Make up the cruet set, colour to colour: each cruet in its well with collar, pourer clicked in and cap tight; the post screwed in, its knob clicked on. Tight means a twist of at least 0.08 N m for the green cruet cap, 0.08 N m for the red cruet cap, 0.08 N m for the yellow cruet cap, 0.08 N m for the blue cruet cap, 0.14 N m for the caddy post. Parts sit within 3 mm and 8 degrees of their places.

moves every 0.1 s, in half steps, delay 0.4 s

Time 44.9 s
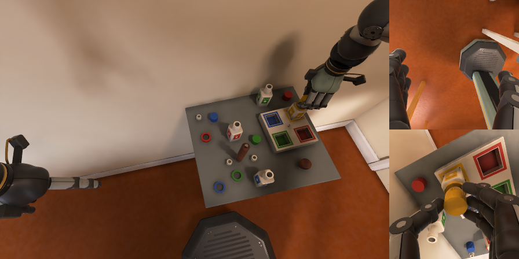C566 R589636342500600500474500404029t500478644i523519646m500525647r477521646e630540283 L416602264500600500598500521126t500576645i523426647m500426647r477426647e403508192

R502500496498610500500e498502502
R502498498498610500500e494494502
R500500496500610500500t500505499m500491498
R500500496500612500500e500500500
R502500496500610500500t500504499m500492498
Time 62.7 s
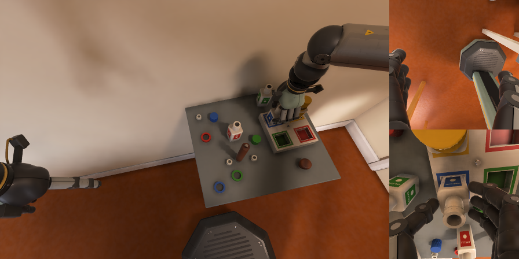C566 R567648336500600500521500402045t500469645i523528646m500532647r477528646e618546291 L416602264500600500598500521126t500576645i523426647m500426647r477426647e403508192

R422468409e460456499
R422472407i500501501e458468503
R422478407e453482509
R422486407498498502500e445488512
R422496407e437494514
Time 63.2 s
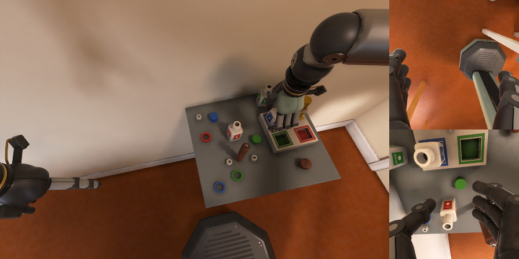C566 R553629320501600501521500402053t500464645i523534646m500535647r477534646e616535288 L416602264500600500598500521126t500576645i523426647m500426647r477426647e403508192

R424508409e427498515
R432540420
R443572432
R454592443
R458602449
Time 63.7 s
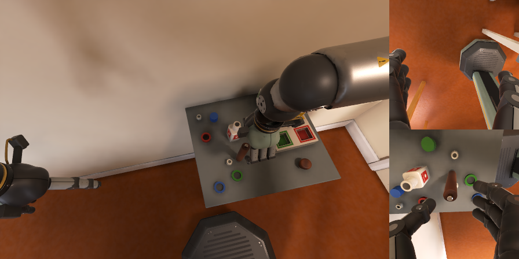C566 R531625295500600500522500402053t500464645i523535647m500535647r477534646e603529290 L416602264500600500598500521126t500576645i523426647m500426647r477426647e403508192

R463600454
R467592458
R478572469
R487552481
R495526490
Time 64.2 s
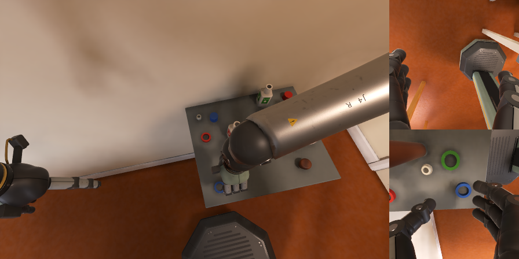C566 R517645280500600500522500402053t500464645i523535647m500535647r477535646e581540297 L415602264500600500598500521126t500576645i523426647m500426647r477426647e403508192

hold
R502498498500500500500
hold
R502500500
R504510502
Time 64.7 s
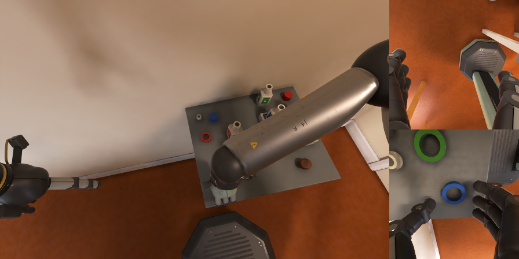C566 R511662273500600500522500402053t500464645i523535647m500535647r477535646e570553298 L415602264500600500598499521126t500576645i523426647m500426647r477426647e403508192

R504520502t500502500i500498500m500498500r500499501
R502524502t500505500i500494500m500495500r500495501
R502522502t500509500i500491500m500491500r500492500
R502514500t500511500i500489500m500489500r500489500
Rt500512500i500489500m500489500r500488500
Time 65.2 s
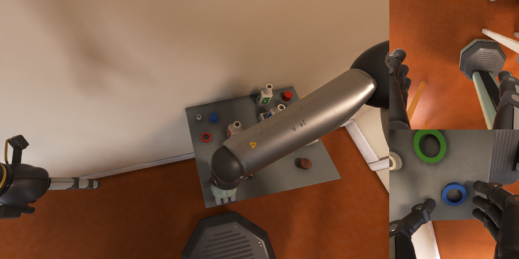C566 R511664273500600500522500402053t500464645i523535647m500535647r477535646e570554298 L415602264500600500598499521126t500576645i523426647m500426647r477426647e403508192

Rt500503500i500497500m500499500r500498500
Rt500505498i500498499m500497499r500499499
Rt500507497i500499498m500496498r500500498
R502500498i500498499r500499499
Rt500508498i500496499m500492498r500497499
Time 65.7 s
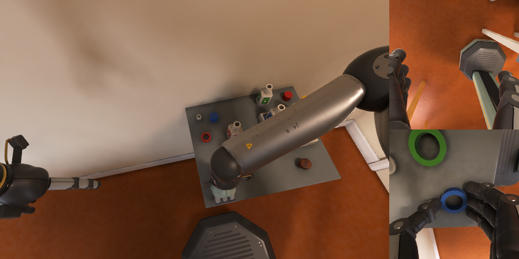C566 R511668273500600500522500402035t500473645i523525647m500526647r477525647e569557299 L415602264500600500598499521126t500576645i523426647m500426647r477426647e403508192

R502494498t500506499r500497500
R504470498m500491498
R506442502500502500500
R515416515m500490498
R528400528
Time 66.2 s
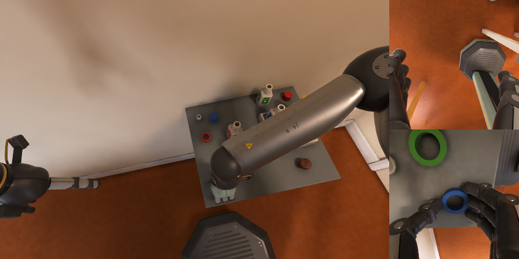C566 R511668273500600500522500402034t500475644i523521646m500527647r477522645e569557299 L415602264501600500598499521126t500576645i523426647m500426647r477426647e403508192

R537394538
R541394543
R543396545e569430477
R547400549e564416464
R556424558e566434464
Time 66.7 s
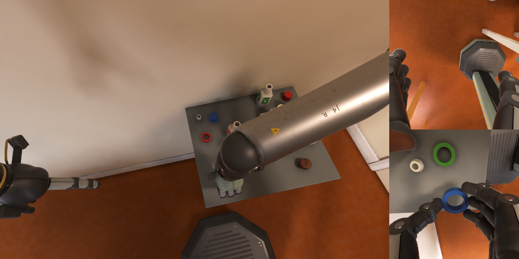C566 R515648278500600500521500402034t500475645i523519645m500527647r477520645e577546298 L415602264501600500598499521126t500576645i523426647m500426647r477426647e403508192

R567450574e570468473
R578476587500502500500e569496483
R582496589e561508488
R582508589
R582512591502502500500
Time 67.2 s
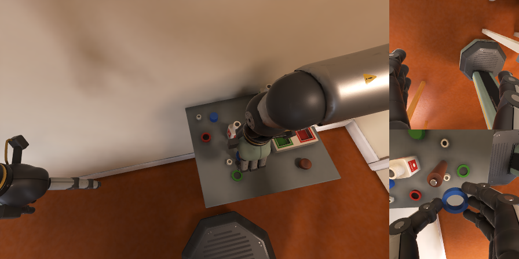C566 R528624292500600500521500402034t500475645i523519645m500527647r477520645e596527290 L415602264501600500598499521126t500576645i523426647m500426647r477426647e403508192

R582516589
R580518587
R578520583e514514501
R569522574
R546528551
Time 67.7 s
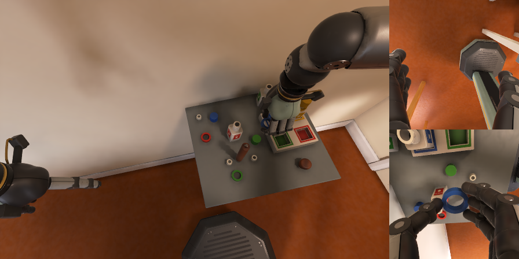C566 R550624317500600499519499402034t500475645i523519645m500527647r477520645e613529287 L416602264500600500598499521126t500576645i523426647m500426647r477426647e403508192

R526534526502502500500e501530512
R509522507
hold
R500498498
hold
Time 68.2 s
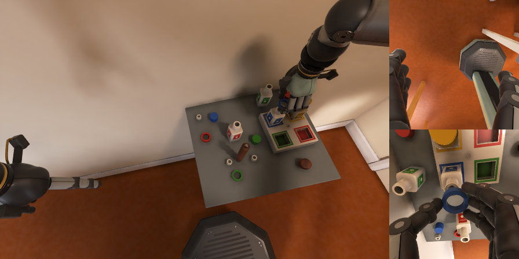C566 R567631336500600499519499402034t500475645i523519645m500527647r477520645e618533287 L416602264500600500598500521126t500576645i523426647m500426647r477426647e403508192

hold
R500502498498500496500
R498506500496500496500
R498508500496500498500
R502508498
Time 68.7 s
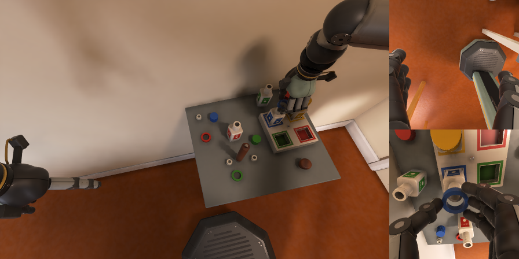C566 R568633337500600500519500402034t500475645i523519645m500527647r477520645e619536288 L416602264500600500598499521126t500576645i523426647m500426647r477426647e403508192

R502510498
R502510498
R502508498
R502508498
R502510498
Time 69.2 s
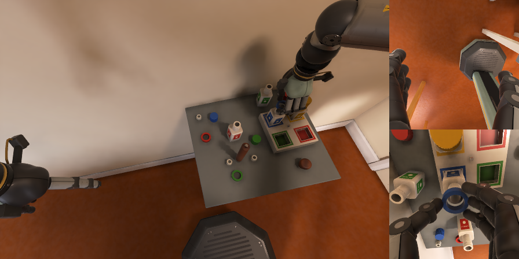C566 R567635337502600497519497402034t500475645i523519645m500527647r477520645e616537289 L416602264500600500598499521126t500576645i523426647m500426647r477426647e403508192

R502510498
R502510498
R500508498
R500508498
R502510498
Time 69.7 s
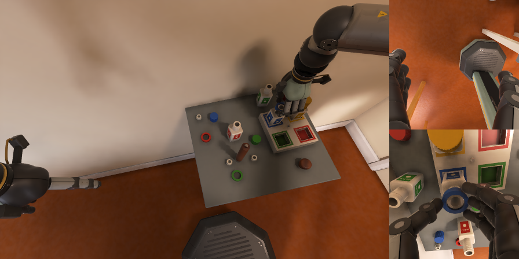C566 R567638337502600497519497402034t500475645i523519645m500527647r477520645e616538290 L416602264500600500598499521126t500576645i523426647m500426647r477426647e403508192

R502510498
R502508498
R500508498
R500508498
R502508498
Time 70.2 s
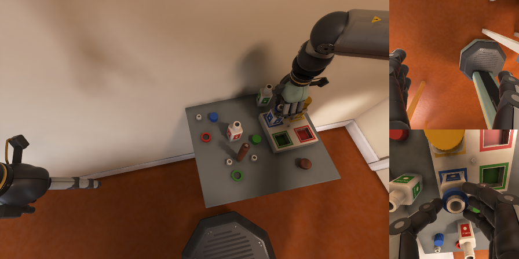C566 R567641337502600497519497402034t500475645i523519645m500527647r477520645e616540290 L416602264500600500598499521126t500576645i523426647m500426647r477426647e403508192

R502508498
R502506498
hold
hold
hold
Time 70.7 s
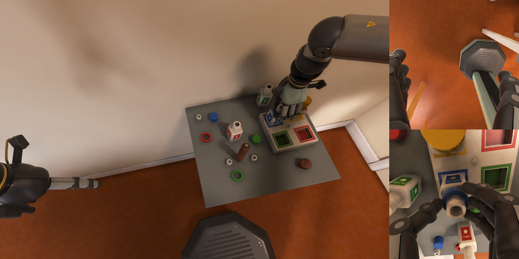C566 R567644337502600497519497402034t500475645i523519645m500527647r477520645e616541291 L416602264500600500598499521126t500576645i523426647m500426647r477426647e403508192

Rt500503499m500495499
Rt500499500m500499500
Ri500501500m500501500r500501500
Rt500499500
Rt500499500i500502500m500501500r500502500
R500494498t500499500i500502500m500501500r500502500
R500470498500502500500t500495500i500506500m500505500r500506500
R492446499t500493500i500510501m500507500r500510501
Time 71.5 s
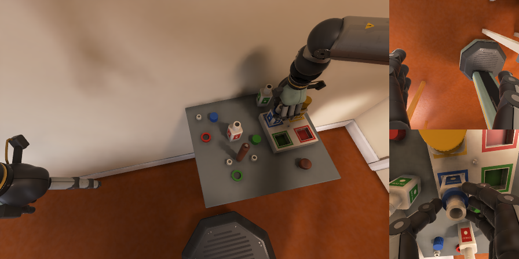C566 R567644337502600497519497402036t500474645i523519645m500528647r477520645e616542291 L416602264500600500598499521126t500576645i523426647m500426647r477426647e403508192

R456444503i500510501m500505500
R418460506t500502500i500500501m500497500r500499501
R392486509
R382510510502500500500r500496500e397508525
R382522510502506502500t500504500m500494499r500498500e397516521
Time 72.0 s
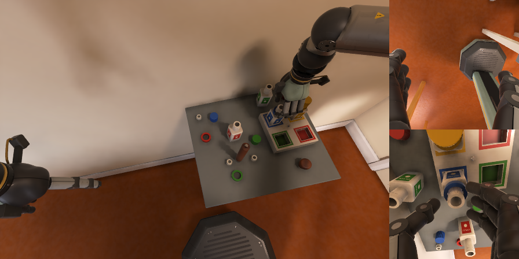C566 R566637337502600497518497402046t500469645i523527646m500533647r477527646e616539290 L416602264500600500598500521126t500576645i523426647m500426647r477426647e403508192

R384522510502516504500t500501500i500499500m500499499
R386528510502538502500t500504500i500498500m500497500r500497500
R388538510502558502500t500501500i500499500m500499500r500499500
R392548509504566502500m500500501
R400558509502568502500i500501500m500497500r500501500
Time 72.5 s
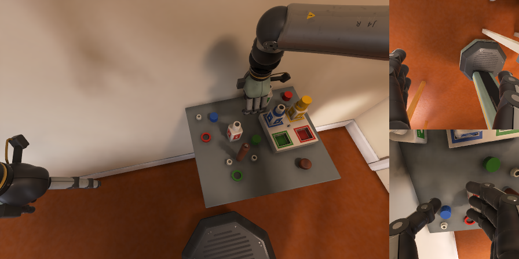C566 R536637340501600498514498401038t500472645i523525646m500528647r477525646e592539296 L415602264500600500598500521126t500576645i523426647m500426647r477426647e403508192

R406562506502562502500
R418560508502550500500
R442550504502532500500m500499500
R464536502502516502500
R486518503502506502500
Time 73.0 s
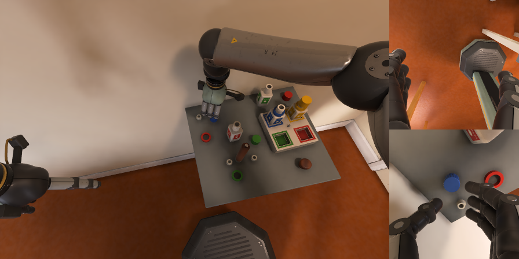C566 R506650343500600499461499408035t500474645i523524646m500526647r477524646e563554297 L415602264500600500598500521126t500576645i523426647m500426647r477426647e403508192

hold
hold
hold
R504498496
hold
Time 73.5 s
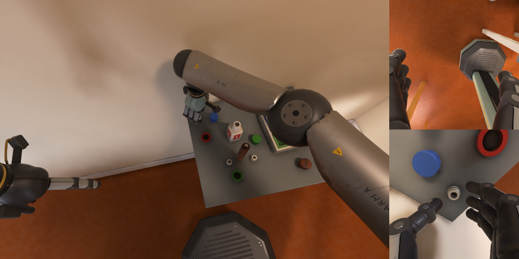C566 R493660345500600500442500418033t500474645i523525646m500525647r477525646e540568288 L415602264500600500598499521126t500576645i523426647m500426647r477426647e403508192

R506498494
R508498493
hold
hold
hold
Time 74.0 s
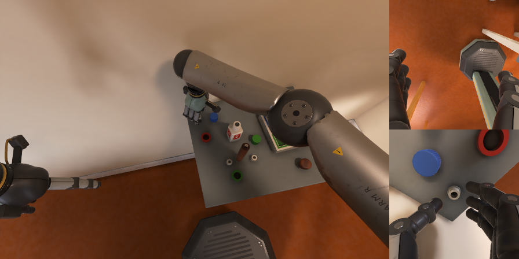C566 R493660345500600500442500418033t500474645i523525646m500525647r477525646e540568288 L415602264501600500598499521126t500576645i523426647m500426647r477426647e403508192

R504510496
R504522498t500501500i500499500m500498500r500499500
R504528498500502500500t500505500i500495500m500495500r500495500
R504522498t500508500i500492500m500491500r500492500
R504512496t500511500i500489500m500489500r500489500
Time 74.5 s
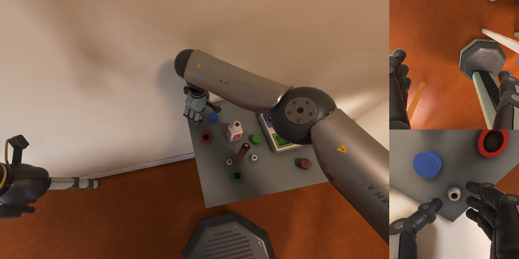C566 R494660344500600500442500418033t500474645i523525646m500525647r477525646e541568289 L415602264500600500598499521126t500576645i523426647m500426647r477426647e403508192

R504504496502498500500t500501500i500499500m500499500r500499500
Rt500505499i500498499m500497499r500498499
R504498496500502500500t500504498i500499499r500499499
Rm500497499
R504498496500498500500m500497499r500498500
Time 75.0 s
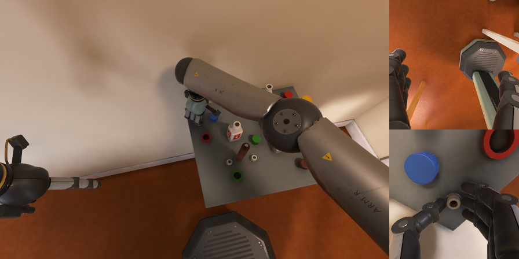C566 R494666345500600500442500419017t500481645i523517647m500516647r477516647e539573287 L415602264501600500598499521126t500576645i523426647m500426647r477426647e403508192

hold
R506494496500502502500m500496499
R512472495
R522448495t500502500i500499500
R551438491500500500500t500503500r500499500
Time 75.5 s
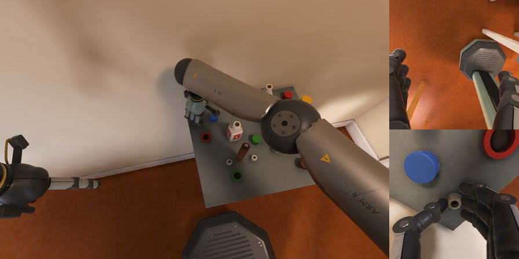C566 R494666345500600500442500418016t500483644i523516646m500517646r477515646e538573287 L415602264501600500598499521126t500576645i523426647m500426647r477426647e403508192

R579436487t500504499i500498500m500496499e615440546
R597436487t500505499i500498500m500495499r500498500e621426534
R605440485t500506498i500497499m500494498r500497499e618434520
R607444483e607436507
R605448485m500493498e600446497
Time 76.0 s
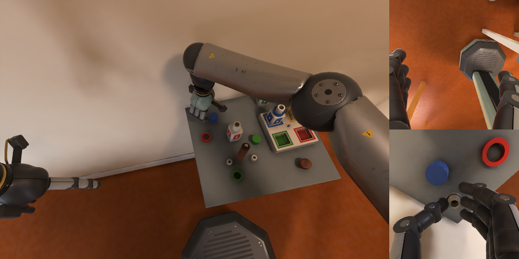C566 R501656344500600501441501419015t500484644i523515646m500516646r477514646e550565294 L415602264501600500598499521126t500576645i523426647m500426647r477426647e403508192

R607456485i500499500e600460491
R611462484498502500500
R615464486
R613466486m500492497
R607468487e578464467
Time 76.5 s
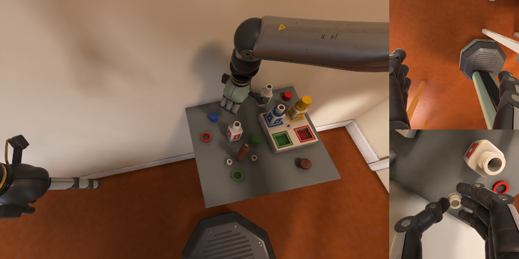C566 R529641340499600501441500419014t500485644i523512645m500516647r477512645e584546298 L415602264501600500598499521126t500576645i523426647m500426647r477426647e403508191

R597472487e566464466
R575486489
R551500491
R526504496
hold
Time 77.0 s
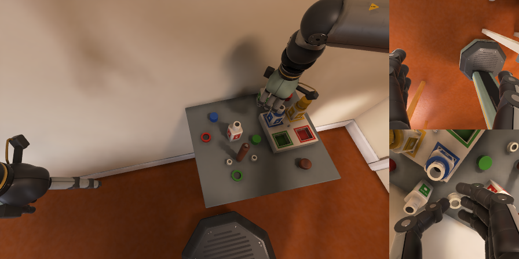C566 R559632337499600501441500420013t500485644i523512645m500516647r477512645e611538291 L416602264500600500598499521126t500576645i523426647m500426647r477426647e403508192

hold
hold
R502498498
hold
R502498500
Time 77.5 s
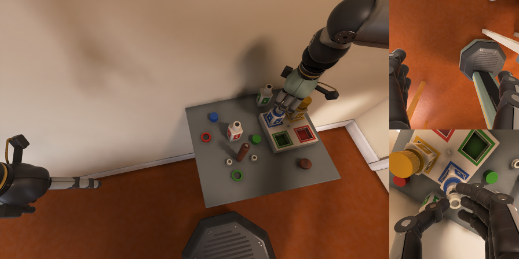C566 R568632336499600500441499420013t500485644i523512645m500516647r477512645e620537287 L416602264500600500598500521126t500576645i523426647m500426647r477426647e403508192

R500498502
hold
hold
hold
R502500498496500502500t500509497i500498499m500490496r500497499
R504504502490500505500t500511496i500496499m500489496r500496499
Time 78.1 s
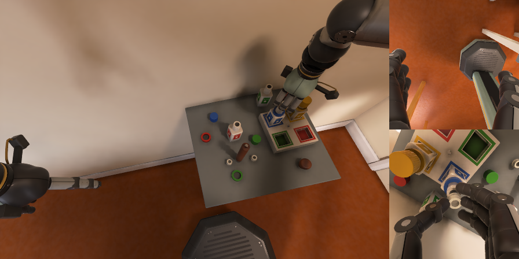C566 R568631336499600500441500420013t500485644i523512645m500516647r477512645e620537287 L416602264500600500598500521126t500576645i523426647m500426647r477426647e403508192

R504508504488500505500
R502510502m500487495
R502512498498500502500r500498500
R502510496i500499500m500485495
R502508498
R500510498
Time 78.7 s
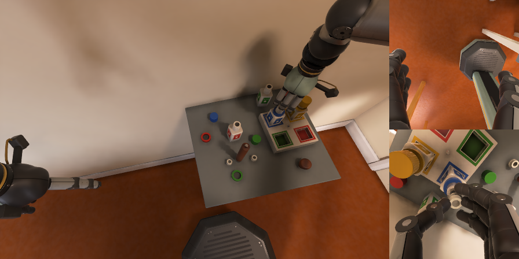C566 R568632337497600494441494420012t500487644i523509644m500517647r477509644e619538288 L416602264500600500598500521126t500576645i523426647m500426647r477426647e403508192

R500512498
R502510498
R502510498
R502516498
R502516498
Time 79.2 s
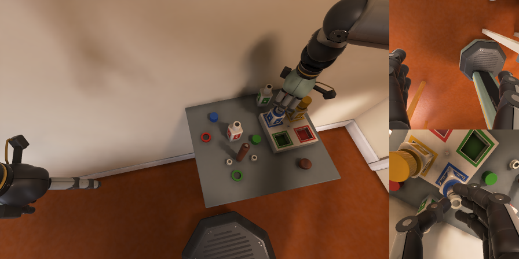C566 R568636337496600493441492420012t500487643i523507644m500517647r477507644e619540289 L416602264500600500598500521126t500576645i523426647m500426647r477426647e403508192

R502516498t500509497i500499500m500487496
hold
Rt500512495m500488497
hold
R504512498t500506498m500494499
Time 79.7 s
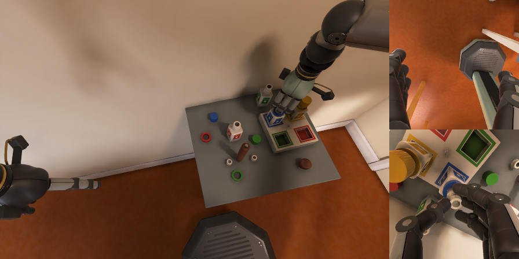C566 R568637337496600494441492420012t500487643i523507644m500517647r477507644e619541289 L416602264500600501598499521126t500576645i523426647m500426647r477426647e403508192

R504506496500502498500t500499500m500499500
R502502496i500501500m500499500r500501500
R502502496500498500500t500498500i500502500m500501500
R502502498500498500500r500502500
Rt500498500i500503500m500501500r500502500
R498490498t500494501i500506501m500505500r500506501
R488468499500498500500t500489501i500512502m500508500r500512502
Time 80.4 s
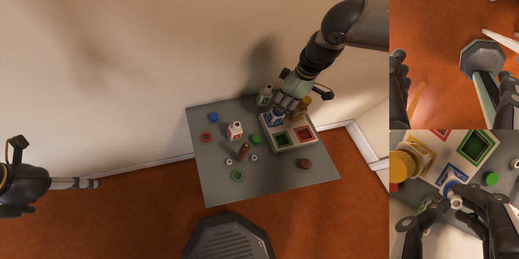C566 R568637337496600493440492420014t500486643i523506644m500518647r477507644e618541289 L416602264500600500598499521126t500576645i523426647m500426647r477426647e403508192

R460464501502486500500t500489501i500512502m500507500r500512502
R424484505502470498500t500494501i500510502m500503500r500510502e427482521
R398506509504456498500i500505501m500499500r500505501e400490529
R391522511506446498500t500497501i500506501m500502500r500506501
R393530511506440500500t500493500i500508500m500506500r500508500
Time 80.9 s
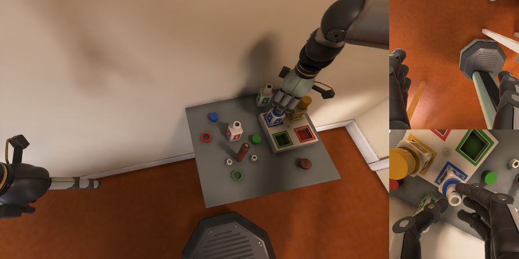C566 R567634337496600493441492420023t500482644i523513645m500522647r477512645e618539289 L416602264500600500598500521126t500576645i523426647m500426647r477426647e403508192

R390534509506436500500t500492500i500509500m500507500r500509500
R394538509508440501500i500507500m500505500r500507500
R400548507508446501500m500502500
R412558508506456502500
R424566507502466502500
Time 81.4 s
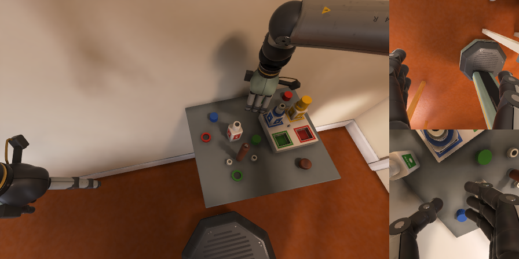C566 R541636340500600495480496402035t500474645i523524647m500527647r477524647e594538295 L415602264500600500598500521126t500576645i523426647m500426647r477426647e403508192

R444560506502478502500e434560498
R466548504502486502500
R484530501
R496512498
hold
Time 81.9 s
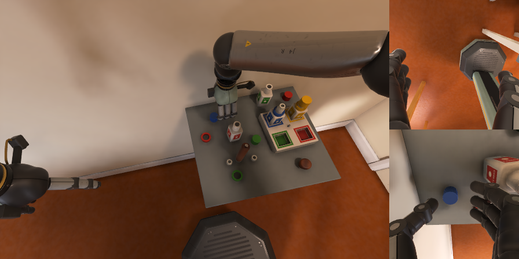C566 R515651343501600499526499403046t500467645i523531647m500531647r477531647e567547297 L415602264500600500598499521126t500576645i523426647m500426647r477426647e403508192

hold
hold
R502514500
R502528502t500501500i500498500m500498500r500498500
R502534502t500505500i500495500m500494500r500494500
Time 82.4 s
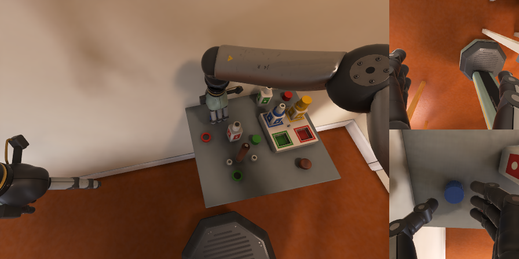C566 R510658344500600500532500405046t500467645i523531647m500531647r477531647e561554297 L416602264500600500598500521126t500576645i523426647m500426647r477426647e403508191

R504528500t500508500i500491500m500491500r500491500e494536500
R502516498t500511500i500489500m500489500r500489500
R504506498500498500500t500511500i500495500m500495500r500494500
R502498498500500500500t500505500i500495500m500494500r500494500
Rt500501499i500500499m500497499r500499499
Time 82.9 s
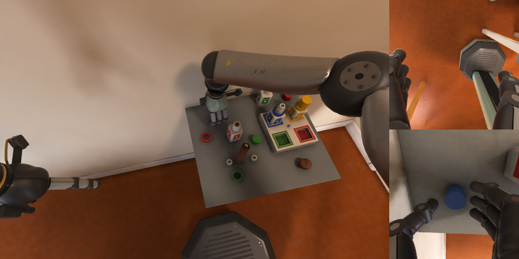C566 R510663344500600500532500405044t500468645i523530647m500530647r477529647e560558297 L415602264500600500598499521126t500576645i523426647m500426647r477426647e403508192

Rt500503498i500498499m500494498r500498499
R504500498500498500500t500507498i500497499m500493498r500498499
Rt500508497r500497499
R504494498500502500500i500497499m500493498
R506470498500500500500t500508498m500492498
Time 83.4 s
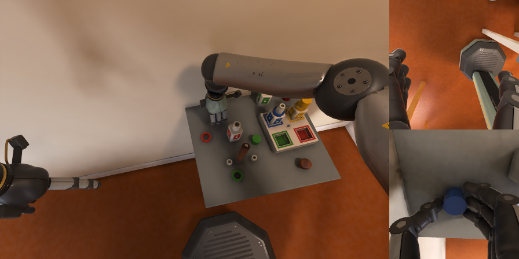C566 R510665344500600500532500405030t500476645i523520647m500524648r477519647e560561297 L415602264500600500598499521126t500576645i523426647m500426647r477426647e403508192

R514444495502494500500i500498500r500498500
R536422492502476500500t500506499m500490498r500499500
R559412490500456500500m500490497
R573414489500440500500
R577428487498428500500
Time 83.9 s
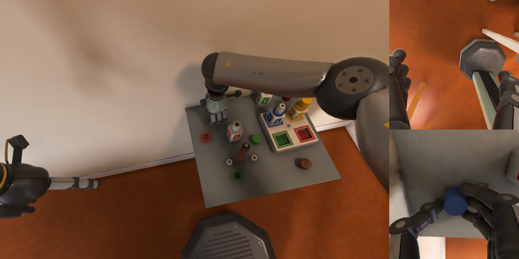C566 R510663344500600500532500405029t500478644i523517645m500524647r477516645e560559297 L415602264501600500598499521126t500576645i523426647m500426647r477426647e403508192

R571448487498424500500e566456492
R567464489500424500500e562470492
R565472490500424500500e560480492
R564474492500424500500e556492494
R565474490500422498500e555492490
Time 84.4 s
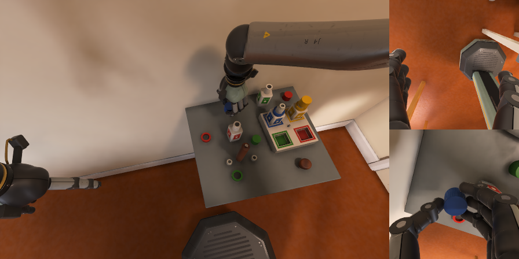C566 R525642342500600501570500428028t500477645i523516646m500524647r477516645e578540296 L416602264500600500598499521126t500576645i523426647m500426647r477426647e403508192

R565474490500422498500e549484487
R567472489500422500500e553486484
R569472489500422500500e555484480
R573474489500426500500
R575476489500430500500
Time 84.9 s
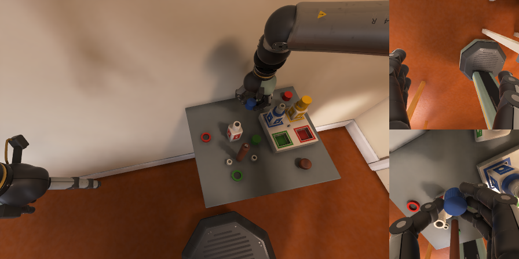C566 R542634339500600500600500492028t500477645i523516646m500524647r477516645e596534294 L415602264501600500598499521126t500576645i523426647m500426647r477426647e403508192

R565490488500446500500
R547502491500466498500
R526504496500484498500
hold
R500500498
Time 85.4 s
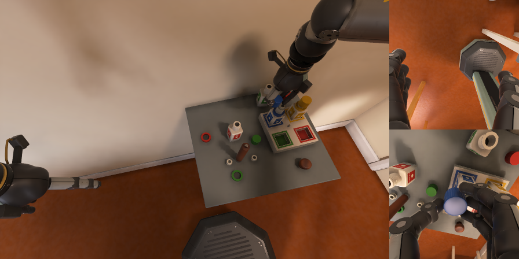C566 R561627337500600500581500559028t500477645i523516646m500524647r477516645e612528287 L416602264501600500598499521126t500576645i523426647m500426647r477426647e403508192

R500500496500500500500
hold
R500502500
R500506502
R500508502
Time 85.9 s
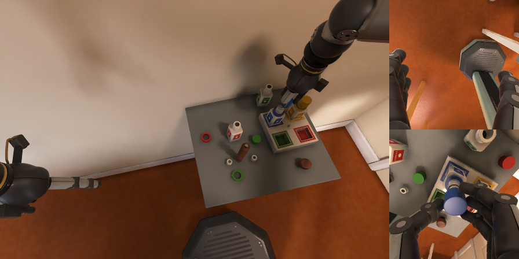C566 R567628336500600500570500571028t500477645i523516646m500524647r477515645e616528285 L416602264500600500598499521126t500576645i523426647m500426647r477426647e403508192

R500508500
R500508498
R502508496e499514508
R502510498e505518508
R502510498e503518508
